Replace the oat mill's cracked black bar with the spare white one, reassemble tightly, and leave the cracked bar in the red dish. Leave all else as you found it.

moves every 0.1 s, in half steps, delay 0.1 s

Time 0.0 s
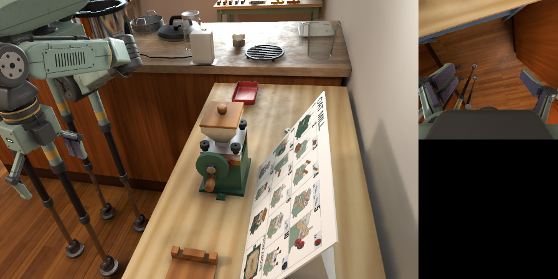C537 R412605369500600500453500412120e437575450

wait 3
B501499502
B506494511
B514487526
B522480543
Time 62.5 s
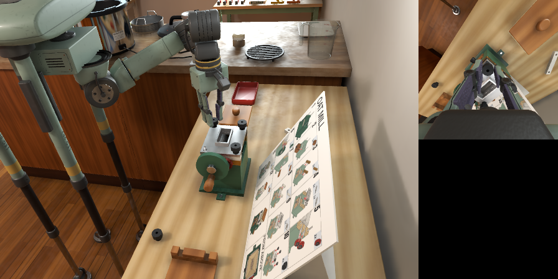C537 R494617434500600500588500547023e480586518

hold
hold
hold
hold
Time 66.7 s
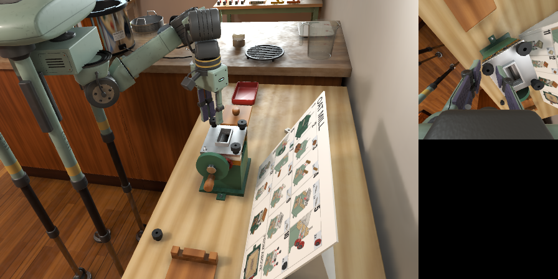C537 R494617433500600499561500421031e478582519

R500502500500616500500e503506499
R500500500500618500500e499498502
R498500499500618500500e501502498
R500500500500616500500e497496501
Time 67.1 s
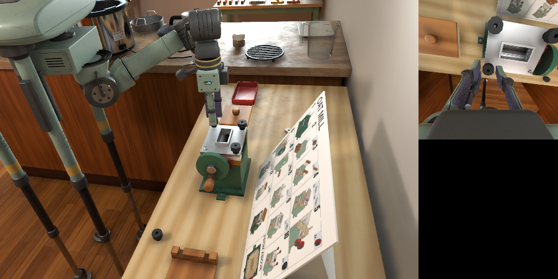C537 R494617433500600500469500405031e480585518

R500500500500618500500e503506499
R500500500500616500500e500500500
R500502500500618500500e497494501
R500500500500618500500e499498502
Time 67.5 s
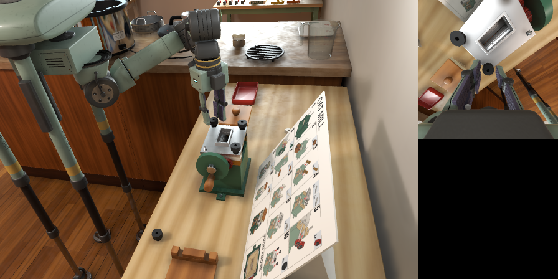C537 R494617433500600500412500453031e480585518

R500498500500616500500e501500498
R500500500500618500500e500502500
R500500500500616500500e496494503
R500500500500618500500e502504501
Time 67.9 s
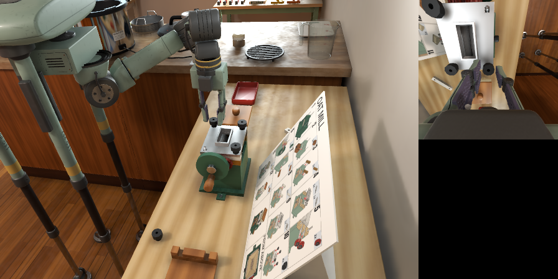C537 R494617433500600500407500537031e480585518

R500500500500616500500e500500500
R500502500500616500500e502504501
R500500500500616500500e498496504
R500500500500616500500e503506499
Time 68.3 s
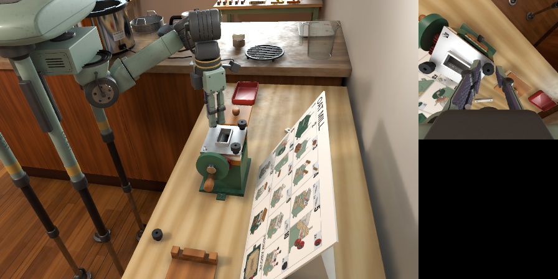C537 R494617433500600500480500598031e479584518

R500500500500616500500e499500502
R500500500500614500500e499500502
R500500500500616500500e497496501
R500500500500610500484e504508497
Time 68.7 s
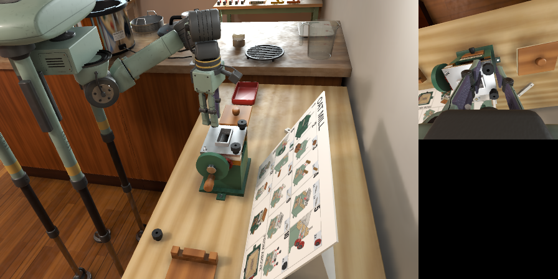C537 R494617433500600500552500585031e480585518

R500500500500568500500
hold
R500500500500504500500
hold
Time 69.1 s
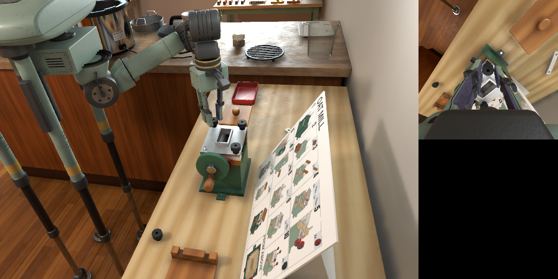C537 R494617433500600500588500548023e480586517

hold
hold
hold
hold
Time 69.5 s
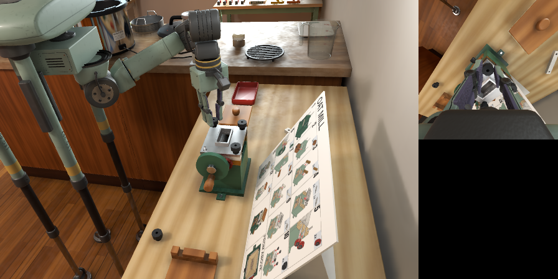C537 R494617433500600500588500547023e480587517

hold
R498500499500452500500e491480504
R498500499500402500500
R498500499500384500500e479458509
R500500500500386500500e475452509
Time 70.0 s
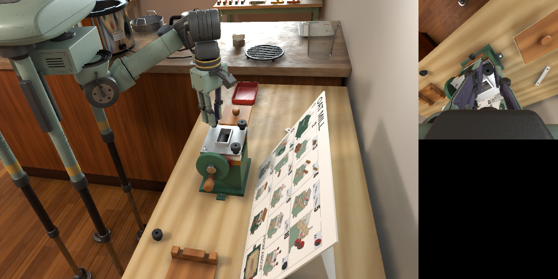C537 R494617434500600500558500581023e478581519

R500500500500382500500
R501498498500384500500e490482501
R501498498500384500500e501502498
R501498498500382500500e503506499
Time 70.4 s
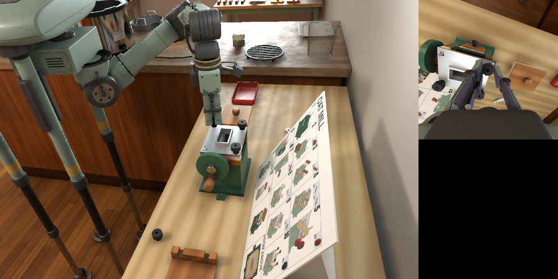C537 R494617434500600500476500597022e475576519

R501498498500382500500e503504499
R501498498500384500500e503504499
R501498498500382500500e498496499
R501498498500384500500e501500498
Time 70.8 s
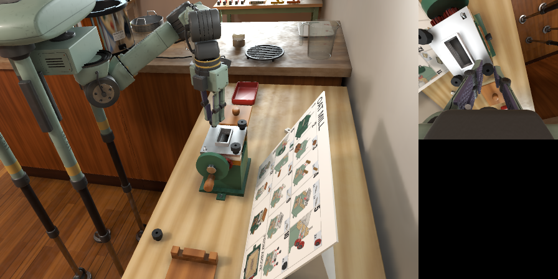C537 R494617433500600500410500544022e475576519

R503498499500382500500e498496499
R503498499500382500500e500500500
R503498499500382500500e505508498
R502498501500382500500e501500498
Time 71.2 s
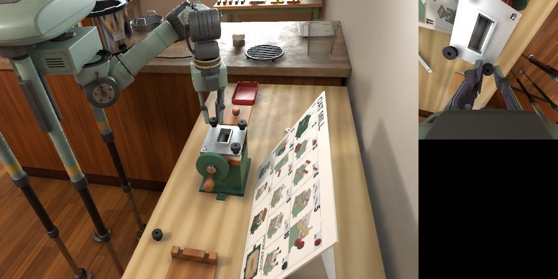C537 R494617433500600500405500470022e475576519

R502498501500382500500e501500498
R502498501500382500500e498498499
R502498501500384500500e500500500
R502498501500382500500e501500498
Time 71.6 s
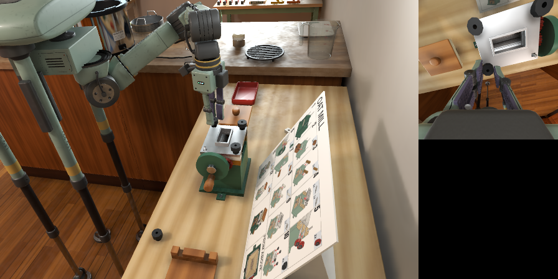C537 R494617433500600500461500408022e475576519

R502496501500384500500e497494501
R500496500500384500500e500500500
R499496502500384500500e503504499
R499496502500384500500e500500500
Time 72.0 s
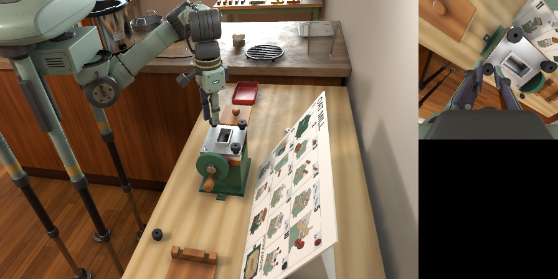C537 R494617433500600500547500412022e475576519

R499496502500384500500
R499496502500392500510
R500496500500430500508
hold
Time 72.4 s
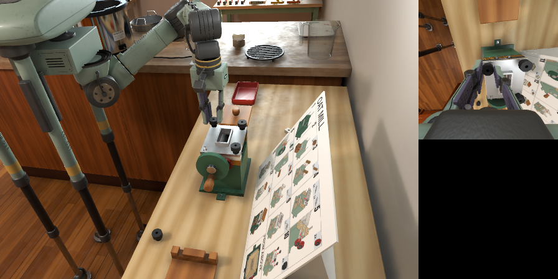C537 R494617433500600500597500476022e473573520

R500500500500496500500
hold
hold
hold
R500500500500550500500e510516499
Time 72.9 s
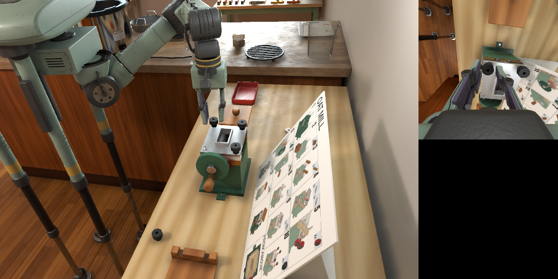C537 R494616433500600500599500487031e472571520

R500500500500600500500
R500500500500618500500
R500502500500618500500e525546491
R500502500500620500500
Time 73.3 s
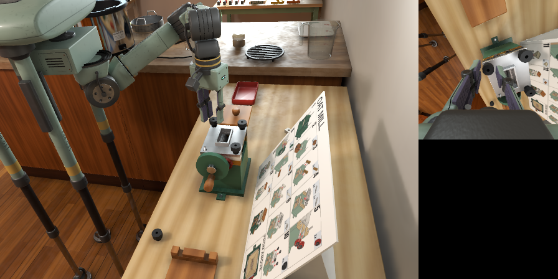C537 R494616433500600500576500434031e476579519

R500500500501620498500e513524493
R500500500501620498500e505508496
R498500499502622501500e498494499
R500500500502622501500e502502496
